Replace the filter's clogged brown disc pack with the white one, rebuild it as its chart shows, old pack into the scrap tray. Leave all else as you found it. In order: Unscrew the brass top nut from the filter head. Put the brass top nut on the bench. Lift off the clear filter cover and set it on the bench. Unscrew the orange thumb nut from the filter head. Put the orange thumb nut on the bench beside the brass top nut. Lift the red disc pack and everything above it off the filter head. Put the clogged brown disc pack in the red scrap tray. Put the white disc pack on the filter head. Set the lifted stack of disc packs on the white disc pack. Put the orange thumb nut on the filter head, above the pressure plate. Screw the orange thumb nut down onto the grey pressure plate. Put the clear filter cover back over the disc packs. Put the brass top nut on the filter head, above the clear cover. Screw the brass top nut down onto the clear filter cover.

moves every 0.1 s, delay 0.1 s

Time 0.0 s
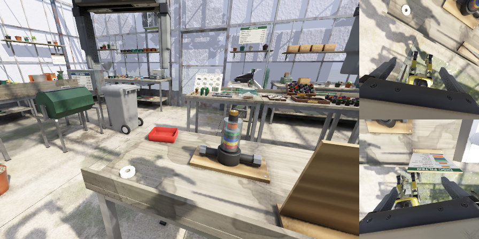C520 R573505307500600500599500488110e592482245 L477504320500600500599500489110e432475270 E506520

hold
R500497500 L500497500
R500491500e500491500 L500491500e500491500
R500485500e501483500 L500485500e499483500
R500484500e501482499 L500484500e499482500
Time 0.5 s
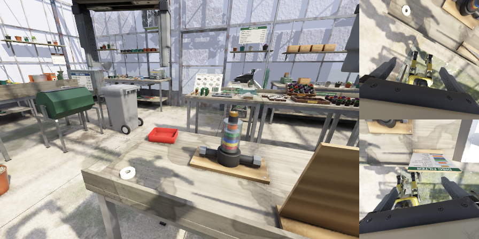C520 R573505307500600500599500488110e592483245 L477503320500600500599500489110e432476270 E506520

R500489500e501489500 L500490500e499488500
Re500496500
hold
L500499500
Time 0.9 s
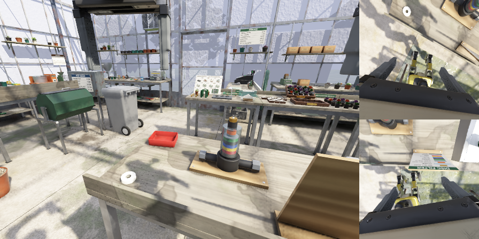C520 R573505307500600500599500488110e593482245 L477504320500600500599500489110e432475270 E506520

hold
hold
B500500501
B500500506
B500500514
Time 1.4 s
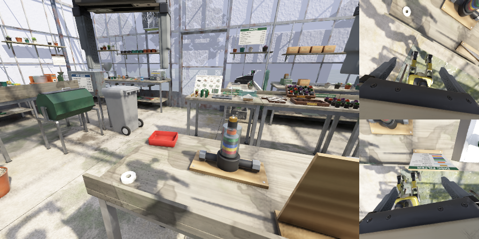C520 R573505307500600500599500488110e592482245 L477504320500600500599500489110e432475270 E506520

B500500523
L499500500 B500500530
B500500537
L499500500 B500500544
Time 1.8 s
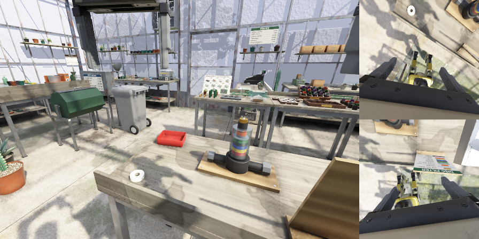C520 R573505307500600500599500488110e592482245 L477504320500600500599500489110e432475270 E506520

R499500501 B500500550
B500500556
B500500562
B500500566
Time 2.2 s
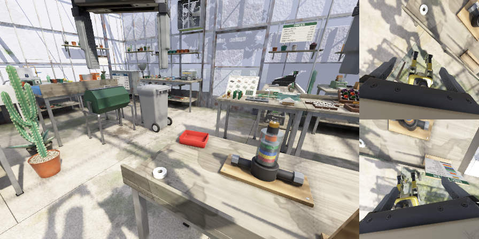C520 R573505307500600500599500488110e592482245 L476504320500600500599500489110e431475270 E506520

B500500570
B500500574
B500500578
R499500500 L499500500 B500500580
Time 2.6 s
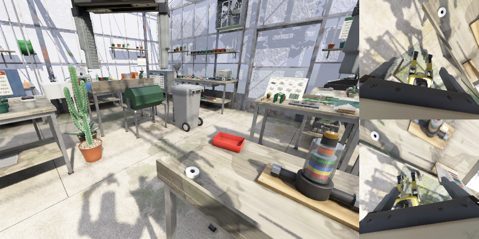C520 R573505307500600500599500488110e592482245 L476504320500600500599500489110e431475270 E506520

B500500581
B500500581
B500500581
B500500580
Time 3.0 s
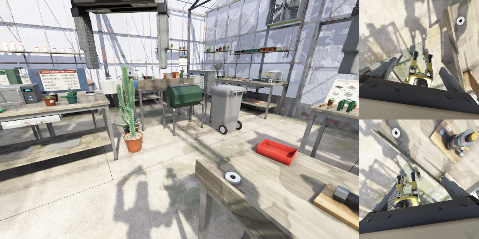C520 R573505307500600500599500488110e592482245 L476504320500600500599500489110e431475270 E506520

B500500578
B500500576
B500500573
B500500569
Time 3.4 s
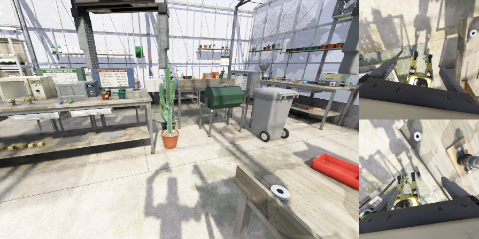C520 R573505307500600500599500488110e592482245 L476504320500600500599500489110e431475270 E506520

B500500565
B500500560
B500500554
R501500499 L501500499 B500500548
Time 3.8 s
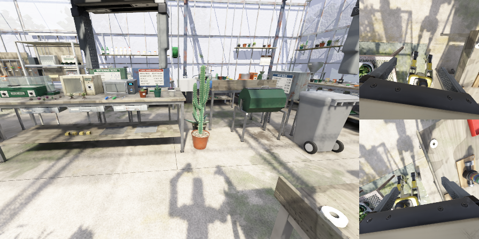C520 R573505307500600500599500488110e592482245 L476504320500600500599500489110e431475270 E506520

B500500541
L501500500 B500500534
B500500527
B500500519
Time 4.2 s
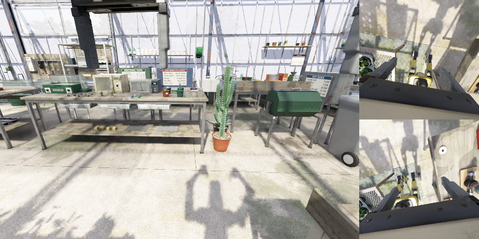C520 R573505307500600500599500488110e592482245 L476504320500600500599500489110e431475270 E506520

R501500500 B500500511
L501500500 B501500504
B506500501
B515500500
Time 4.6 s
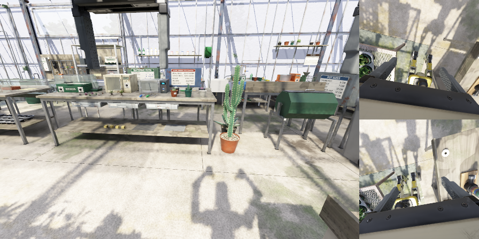C520 R573505307500600500599500488110e592482245 L477504320500600500599500489110e432475270 E506520

R500501501 B525500500
B535500500
B544500500
B551500501
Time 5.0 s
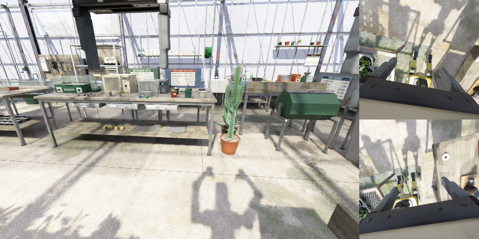C520 R573505307500600500599500488110e593482245 L477504320500600500599500489110e432475270 E506520

B557500501
R500500501 B561500501
B564500500
B566500500
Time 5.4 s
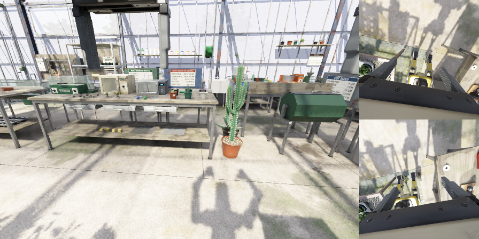C520 R573505307500600500599500488110e592482245 L477504320500600500599500489110e432475270 E506520

B566500501
B565500501
B562500500
B557500500
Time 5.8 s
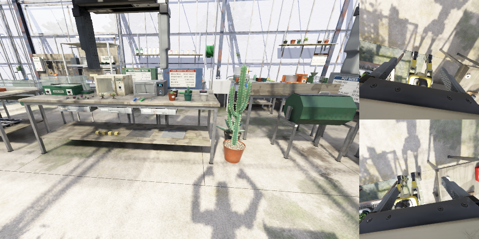C520 R573505307500600500599500488110e592482245 L477504320500600500599500489110e432475270 E506520

B551500501
B545500501
B537500500
B527500500
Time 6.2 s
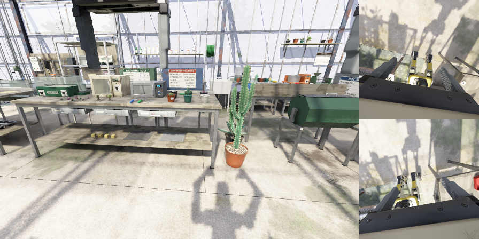C520 R573505307500600500599500488110e592482245 L477504320500600500599500489110e432475270 E506520

B517500500
B508500500
B503500498
B505500495
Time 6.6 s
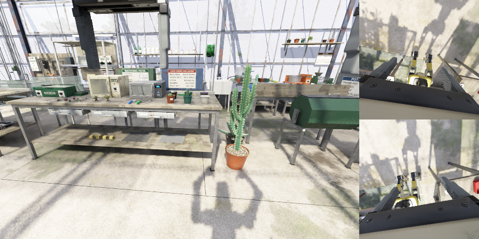C520 R573505307500600500599500488110e592482245 L477504320500600500599500489110e432475270 E506520

B510500491
B516500487
B521500483
B526500480
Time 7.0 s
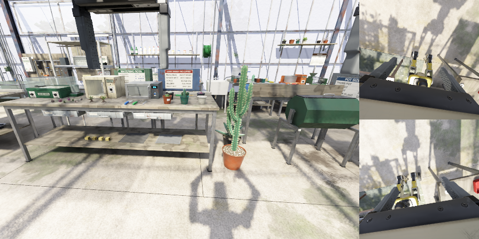C520 R573505307500600500599500488110e592482245 L477504320500600500599500489110e432475270 E506520

B530499476
L501500501 B535499472
B539499468
B542499465
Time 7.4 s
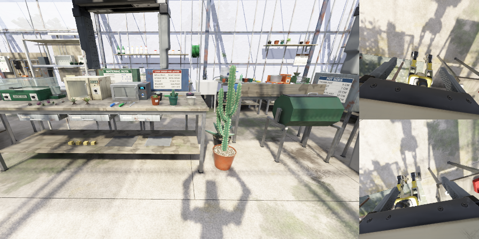C520 R573505307500600500599500488110e593482245 L477504320500600500599500489110e432475270 E506520

R501500500 B546498461
B550498458
B553498456
B556498454
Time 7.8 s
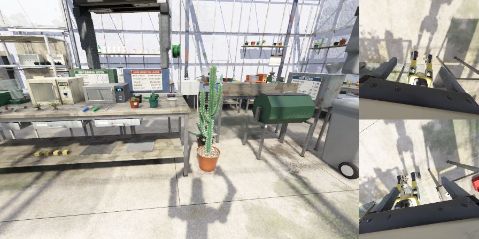C520 R573505307500600500599500488110e593482245 L477503320500600500599500489110e432475270 E506520

B559497451
B562497448
B565497446
B567496444
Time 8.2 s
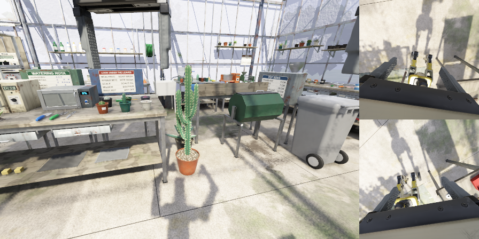C520 R573505307500600500599500488110e593482245 L477504320500600500599500489110e432475270 E506520

B568496443
B570496442
B571496441
B572496440
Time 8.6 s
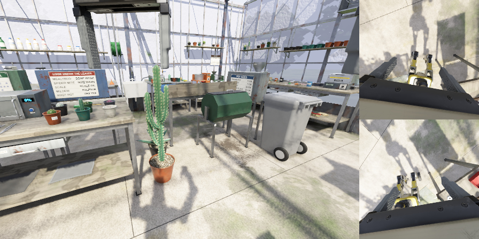C520 R573505307500600500599500488110e593482245 L477504320500600500599500489110e432475270 E506520

L501500500 B573496439
B573496439
B573496439
B573496440
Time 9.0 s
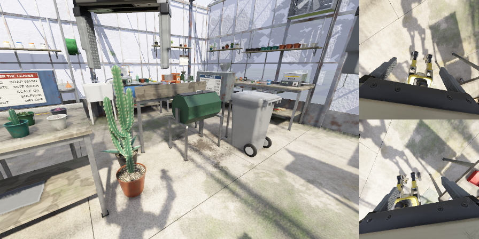C520 R573505307500600500599500488110e593482245 L477504320500600500599500489110e432475270 E506520

B572496440
B571496441
B569496442
B568496443
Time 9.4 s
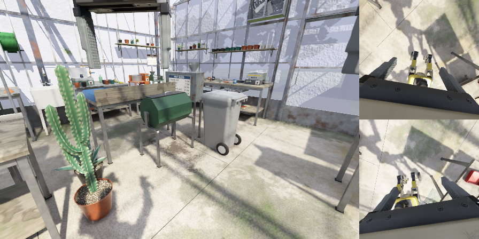C520 R573505307500600500599500488110e593482245 L477504320500600500599500489110e432475270 E506520

B566497445
B564497447
B561497449
B558497451
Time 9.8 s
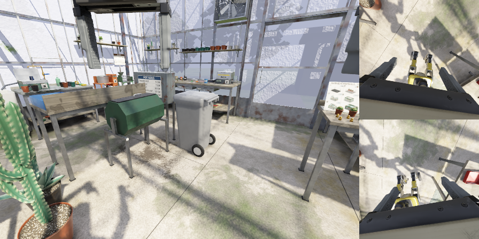C520 R573505307500600500599500488110e593482245 L477504320500600500599500489110e432475270 E506520

B555498454
B552498457
B549498460
B545499462
